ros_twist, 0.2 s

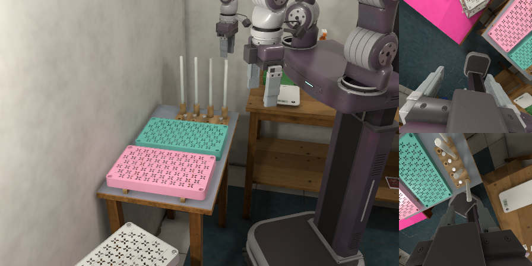R 265 -383 320, 0 1 -100, -69 -72 -1, 50. L 397 261 449, 0 0 -100, 0 -100 0, 94. Base. Camera 738 990 819, -21 -83 -52, -97 25 -1

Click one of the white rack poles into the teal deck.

right_twist: {linear: {x: -0.012, y: -0.055, z: -0.049}, angular: {x: 0.01, y: 0.03, z: -0.08}}
right_gripper: {position: 0.050}
left_twist: {linear: {x: -0.001, y: -0.002, z: 0.001}, angular: {x: 0.00, y: 0.00, z: 0.00}}
left_gripper: {position: 0.094}
cmd_vel: {linear: {x: 0.000, y: 0.000}, angular: {z: 0.00}}
